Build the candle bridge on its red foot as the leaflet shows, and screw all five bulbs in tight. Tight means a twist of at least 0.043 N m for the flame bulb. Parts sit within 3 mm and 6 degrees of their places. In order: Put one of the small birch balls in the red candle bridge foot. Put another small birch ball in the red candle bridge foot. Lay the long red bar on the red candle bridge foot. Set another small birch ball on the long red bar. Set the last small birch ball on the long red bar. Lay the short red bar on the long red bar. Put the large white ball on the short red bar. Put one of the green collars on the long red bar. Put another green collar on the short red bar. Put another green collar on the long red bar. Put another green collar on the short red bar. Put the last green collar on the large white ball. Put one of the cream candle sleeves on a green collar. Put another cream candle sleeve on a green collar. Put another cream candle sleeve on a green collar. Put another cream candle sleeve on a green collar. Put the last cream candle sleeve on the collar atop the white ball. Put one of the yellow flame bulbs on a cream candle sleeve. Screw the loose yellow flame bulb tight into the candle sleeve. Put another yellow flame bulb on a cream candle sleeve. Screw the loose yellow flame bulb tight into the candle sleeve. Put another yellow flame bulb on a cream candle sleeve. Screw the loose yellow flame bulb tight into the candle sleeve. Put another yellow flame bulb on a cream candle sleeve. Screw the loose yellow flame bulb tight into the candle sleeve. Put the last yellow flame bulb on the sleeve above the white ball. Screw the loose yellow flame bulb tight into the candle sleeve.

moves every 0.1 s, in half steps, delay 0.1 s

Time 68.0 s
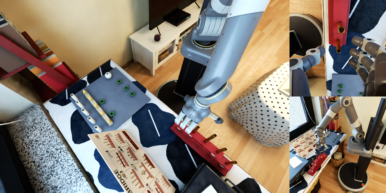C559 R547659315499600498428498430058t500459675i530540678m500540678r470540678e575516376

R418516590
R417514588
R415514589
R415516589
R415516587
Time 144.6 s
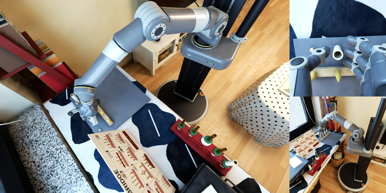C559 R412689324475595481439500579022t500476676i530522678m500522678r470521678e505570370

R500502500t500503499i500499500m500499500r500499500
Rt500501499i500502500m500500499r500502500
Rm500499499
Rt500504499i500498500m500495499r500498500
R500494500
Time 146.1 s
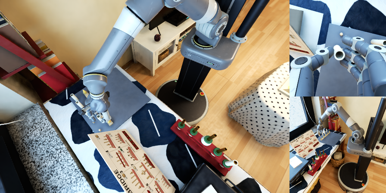C559 R442664316481595475417498556017t500480676i530517678m500521679r470517678e522541377

R613472467501468497500
R615472466501468497500
R612472469500468500500
R612472469500466500500
R614472469501466497500
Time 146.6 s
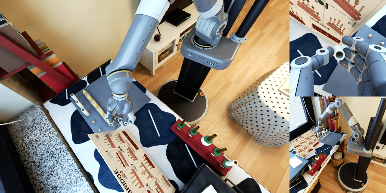C559 R474656307489595470404498528017t500480676i530517678m500521679r470517678e535528381

R612472467501468497500
R612474467501468497500
R612472467502468499500
R612472467500468500500
R612472469499468498500
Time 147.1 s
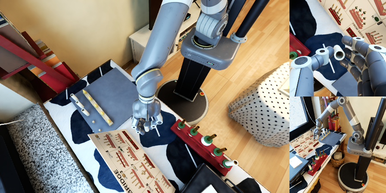C559 R508648297499595469400497494017t500480676i530517678m500521679r470517678e547520383

R612472469501468497500
R610472468502468499500
R612472467500468500500
R613472467499468498500
R612472467499468498500
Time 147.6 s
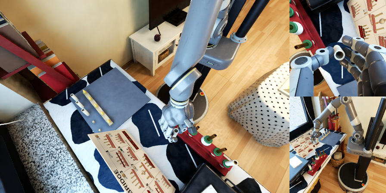C559 R537641289508595470406497467017t500480676i530517678m500521679r470517678e558516384

R610472468500468500500e518496498
R612472467500468500500
R612474467499468498500
R613478467499468498500
R604488470502472499500
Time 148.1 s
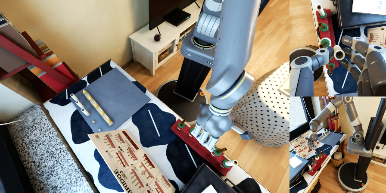C559 R568634281516595474420497440017t500480676i530517678m500521679r470517678e563515382

R588502474500474500500
R558510483499482498500
R523506494
R504500500
hold
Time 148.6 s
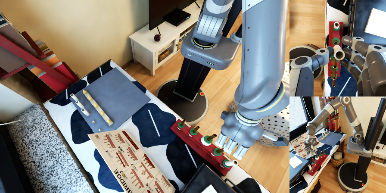C559 R581635277520595477429497430017t500480676i530517678m500521679r470517678e565517377

hold
R513512495497500503500
R523522492494498507500
R519524493
R506520498
